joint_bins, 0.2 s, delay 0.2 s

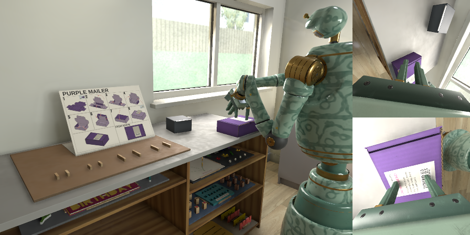R joints 86 8 -90 64 110 -100 -7, 559 -33 88, 1 0 -100, -100 -9 -1, 68. L joints 19 -3 -1 139 63 -143 -44, 458 199 175, 63 -16 -76, 74 -20 65, 18. Torso joints 308. Base. Camera -396 1175 440, 79 -57 -23, -59 -81 1

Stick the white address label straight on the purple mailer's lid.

137 150 129 151 139 120 132 158 128 129 128 127 127 130 127 147 129 128 128 128
